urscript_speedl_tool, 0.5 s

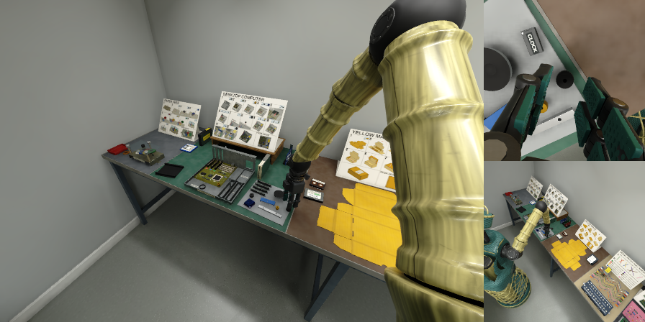R 233 652 592, 0 100 0, 21 0 -98, 37. Base. Head -10 35. Camera 728, 0 58 82, 100 0 0

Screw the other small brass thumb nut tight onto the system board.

speedl(in_tool([-0.028, -0.011, -0.025, 0.00, 0.01, -1.01]), a=5)
rq_move(131)
set_base([0.000, 0.000, 0.000])
set_head([0.00, 0.00])
